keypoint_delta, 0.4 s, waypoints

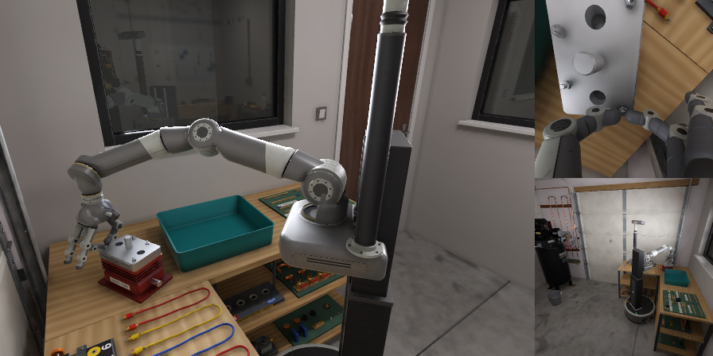R -571 598 914, 0 100 0, -46 0 -89, 6, tips 0 -16 158, 30 106 171, 0 12 160, -30 107 170. Base. Camera 753, 0 35 94, 100 0 0

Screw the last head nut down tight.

R500500499508500484493500517t500505497i500493504m500490495r500492505 B500500500
